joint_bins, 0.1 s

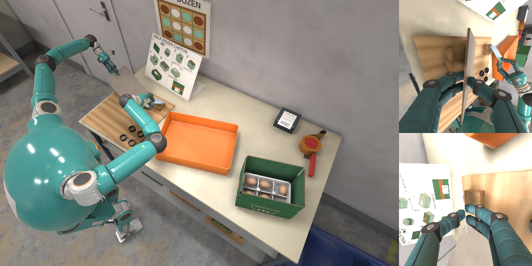R joints 105 22 -70 93 38 -80 -102, 571 152 114, 67 25 -70, -67 -20 -72, 0, tips 0 -8 145, 12 6 145, -12 6 145. L joints 81 96 -67 62 -30 86 -96, 511 468 152, 14 -70 -70, 14 -69 71, 0, tips 0 10 145, 12 -6 145, -12 -6 145. Torso joints 404. Base. Camera 218 -740 1117, 35 44 -83, 78 -63 -1

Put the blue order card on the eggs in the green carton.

131 129 131 128 132 126 126 0 128 128 128 128 128 128 128 128 128 135 129 132 128 124 134 136 0 128 128 128 128 128 128 128 128 128 128 128 128 128
